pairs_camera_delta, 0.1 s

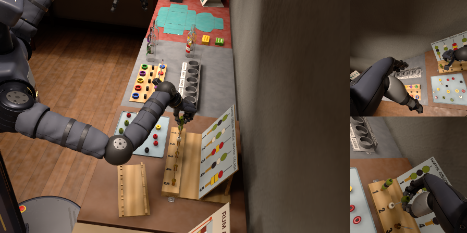R 30 17 1466, -9 77 64, 84 -28 45, 12, tips 14 31 124, 24 59 125, 6 57 125, -10 43 56, -22 42 51. L -166 -393 1272, -9 77 64, -94 15 -31, 96, tips 15 12 123, 21 -106 124, 4 -106 125, -13 -107 122, -28 -104 102. Base. Camera 1977, 9 -77 -64

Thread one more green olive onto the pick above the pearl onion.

R: position x=-1 y=+0 z=+1 grip=-12 thumb thumb_x=+2 thumb_y=+13 thumb_z=-4 index index_x=-1 index_y=-9 index_z=-3 middle middle_x=+0 middle_y=-6 middle_z=-3 ring ring_x=+0 ring_y=+0 ring_z=+0 little little_x=+1 little_y=-1 little_z=+1 | L: position x=+0 y=+0 z=+0 | base forward=+0 left=+0 turn_left=+0.0
